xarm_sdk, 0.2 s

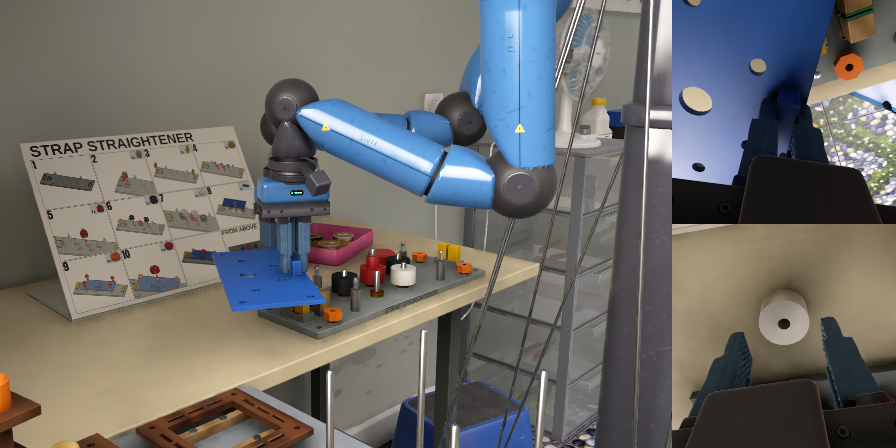R 480 89 51, 0 0 -100, -29 -96 0, 56. L 335 291 105, 0 0 -100, -73 -68 0, 13. Base. Camera -185 1143 404, 46 -86 -24, -88 -47 0
right.set_servo_cartesian([479.9, 89.2, 51.2, -179.9, 0.0, -16.6])
right.set_gripper_position(504)
left.set_servo_cartesian([335.2, 291.5, 104.8, -180.0, -0.1, -47.0])
left.set_gripper_position(121)
base.move(0.0, 0.0, 0.0)

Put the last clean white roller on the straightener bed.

right.set_servo_cartesian([480.0, 88.7, 30.9, -179.9, 0.0, -16.5])
left.set_servo_cartesian([335.3, 291.6, 105.4, -179.8, -0.1, -47.0])
left.set_gripper_position(2)
base.move(-0.2, 0.1, 0.0)
